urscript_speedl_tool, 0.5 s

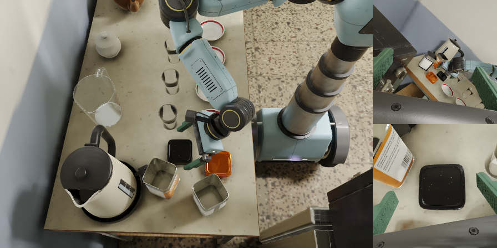R -35 773 299, -64 76 -11, -17 -1 98, 110. L 582 478 285, -90 7 -44, -43 -40 81, 110. Camera 1711, -4 90 44, 100 4 0

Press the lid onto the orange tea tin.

speedl(in_tool([-0.031, -0.028, -0.044, 0.53, -0.02, -0.64]), a=5) # right
rq_move(0) # right
speedl(in_tool([0.000, 0.000, 0.000, 0.00, 0.00, 0.00]), a=5) # left
rq_move(0) # left
